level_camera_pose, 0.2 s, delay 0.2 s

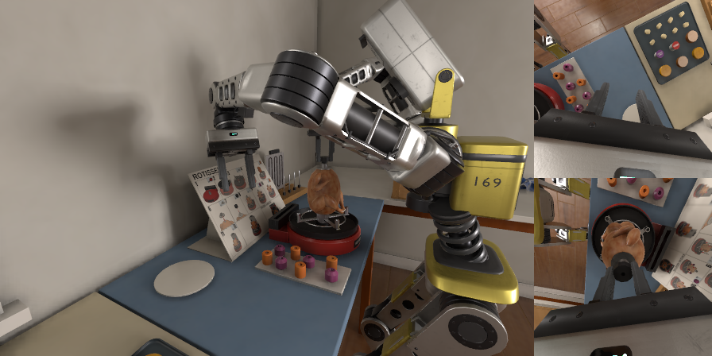R 185 143 823, 0 100 0, -100 0 4, 29. L -66 146 533, 15 91 -38, -94 0 -35, 48. Base. Camera 435, -1 24 97, 100 3 0
R546536456500600500400500504029 L484536383515591462406500465048 B500500500

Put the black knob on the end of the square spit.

R546536456500600500400500503044 L483536383
